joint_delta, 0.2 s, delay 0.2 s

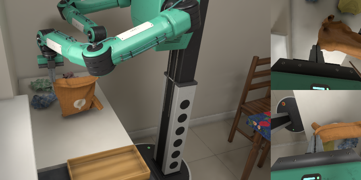R joints 74 23 -99 125 69 -86 13, 364 -26 1048, 0 0 -100, 100 1 0, 3. L joints 72 12 -87 84 73 -88 -19, 585 -28 1044, -1 0 -100, -100 0 1, 1. Torso joints 838. Base. Camera 679 1141 1633, -36 -80 -49, -92 38 7

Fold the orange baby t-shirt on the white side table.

R538562533558553479485498 L529453522479521464519499 B500500500
